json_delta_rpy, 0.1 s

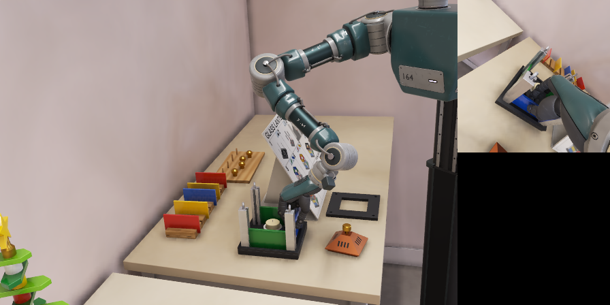R 454 -80 64, 4 -5 -100, 70 -71 7, 2, tips 15 39 125, 23 56 125, 6 55 125, -10 43 56, -22 42 51. Base. Camera 1127 818 714, -45 -82 -36, -85 51 -9

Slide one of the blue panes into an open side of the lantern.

{"arm": {"thumb": {"thumb_x": -1.5, "thumb_y": -12.6, "thumb_z": 3.8}, "index": {"index_x": 0.1, "index_y": 5.9, "index_z": 1.7}, "middle": {"middle_x": 0.8, "middle_y": 6.4, "middle_z": 2.6}}}
